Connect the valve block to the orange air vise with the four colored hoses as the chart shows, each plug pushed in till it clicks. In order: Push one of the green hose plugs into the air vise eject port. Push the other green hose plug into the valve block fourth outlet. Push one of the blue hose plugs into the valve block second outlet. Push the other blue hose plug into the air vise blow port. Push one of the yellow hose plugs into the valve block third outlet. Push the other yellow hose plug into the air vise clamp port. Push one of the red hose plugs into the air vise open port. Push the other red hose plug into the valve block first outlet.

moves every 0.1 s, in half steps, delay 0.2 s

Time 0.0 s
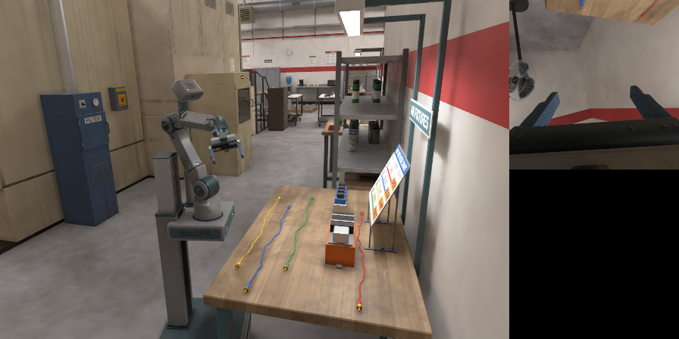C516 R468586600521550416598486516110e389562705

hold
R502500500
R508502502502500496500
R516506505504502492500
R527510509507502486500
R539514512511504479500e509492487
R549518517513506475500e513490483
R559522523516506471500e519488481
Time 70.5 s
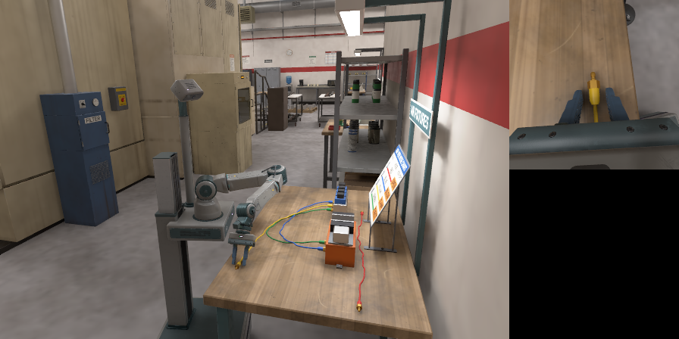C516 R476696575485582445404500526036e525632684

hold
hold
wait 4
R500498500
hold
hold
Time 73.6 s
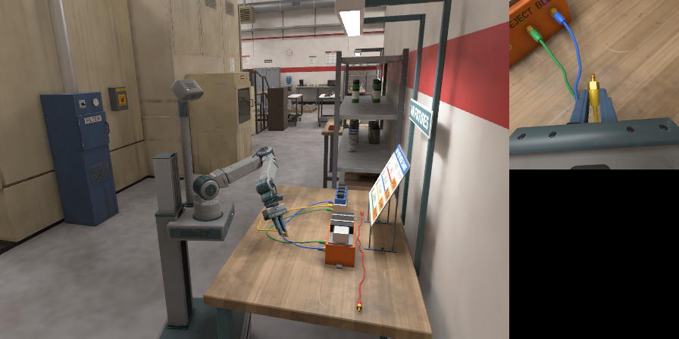C516 R532679615539582458427500432015e510615726

R600518572502444500500e498506506
R600522561500450500500e506512496
R595524547502458500500e513518487
R579520524502474500500
R562512501500490498500
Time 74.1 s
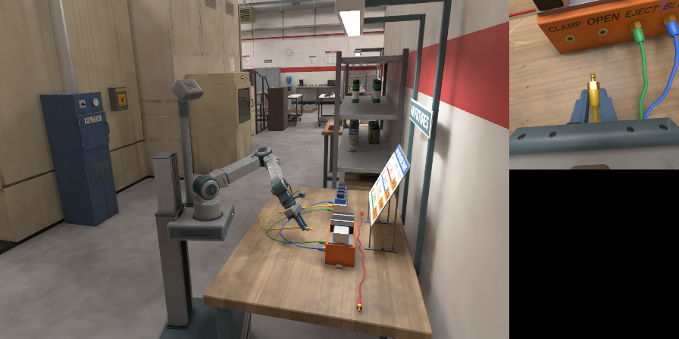C516 R562684633554583483470500405015e510618728

R538506494
R518502495
hold
hold
hold
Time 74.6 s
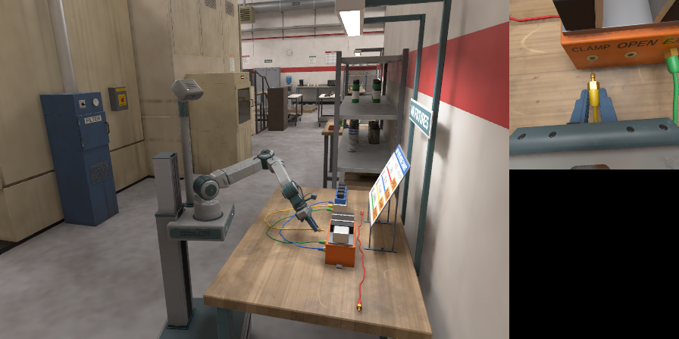C516 R569685632555582484472500404015e513619725

R510496495
R518492491
R520496491e507506488
R520498493e508510492
R518500495
R516500495
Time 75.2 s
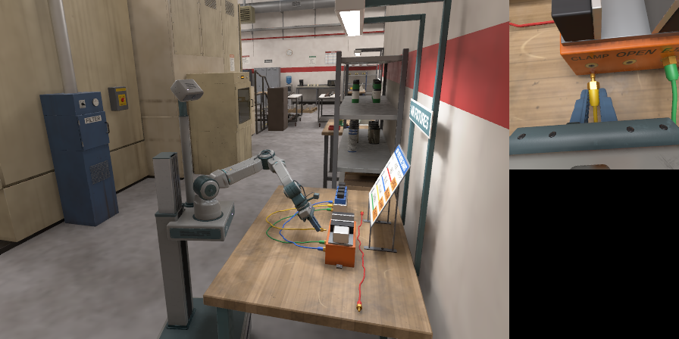C516 R573685631554582484472500404015e514620723

R514500495
R514500495
R510500495
hold
hold
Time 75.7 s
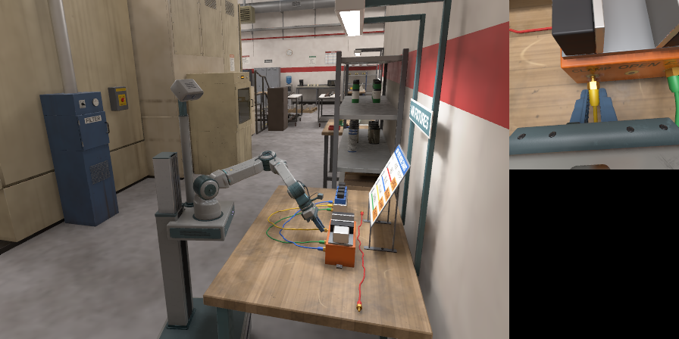C516 R577684630554583484472500404015e515621721

R516500495
R524500493
R526500491
R530500490e507512490
hold
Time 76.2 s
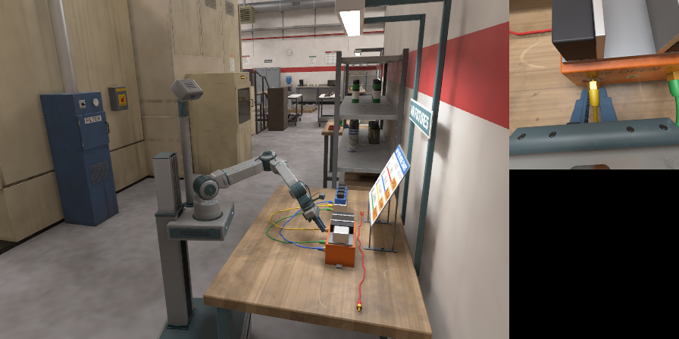C516 R578684630553583485472500404015e516621719

hold
R514500495
R506500498
R504500498
hold
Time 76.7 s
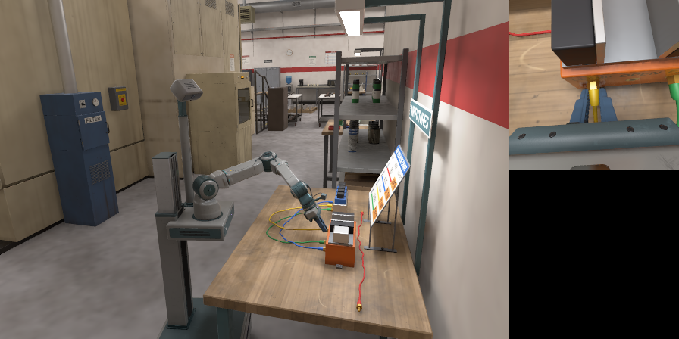C516 R579684629554583484472500404015e516621719

hold
R502500498
R500500498500500498521
hold
hold
hold
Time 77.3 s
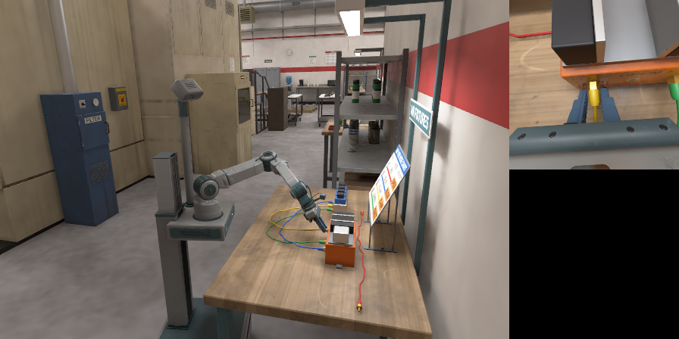C516 R579684629555582484472500404036e516621719

R498498502
R494488502
R486474503500500500508
R466448506500502500500e483470517
R448422507500504500500e471454526
R434408504500510500500e466446528
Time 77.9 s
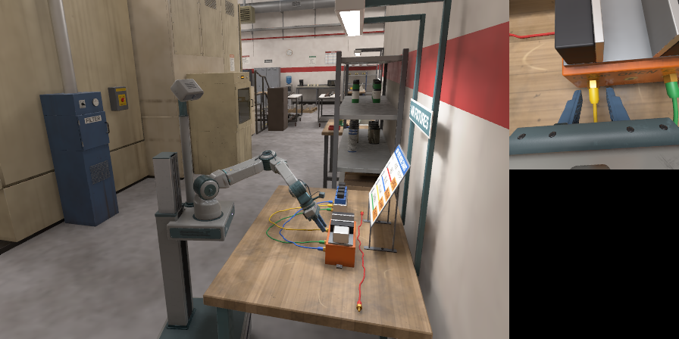C516 R577681630555582484472500404044e513617722

R423410488500516500500e465446524
R420420464500528500500e475458513
R423434444498540498500e486476503
R440456437498542498500e500494494
R459478442498536498500e509506485
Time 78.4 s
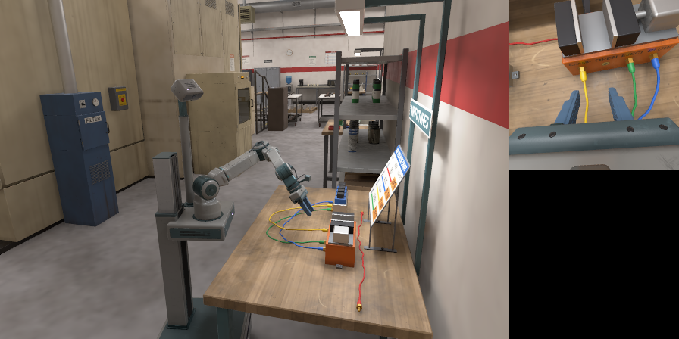C516 R557658626552582475456500410044e506605726

R478492457498524500500e511510487
R489496477500512500500
R496498492500506500500
hold
hold
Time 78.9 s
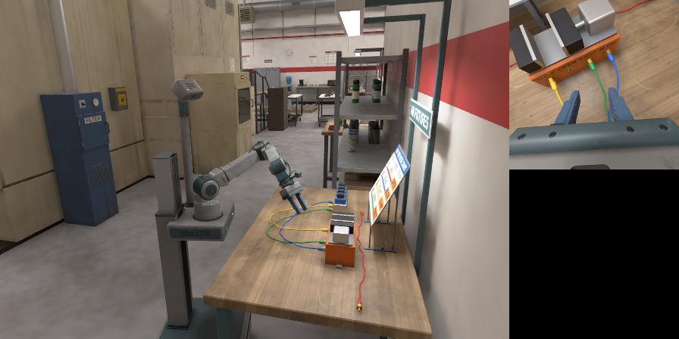C516 R549653614545581463436500423044e508606724

hold
B499500500
B491500500
B477500500
B461500500
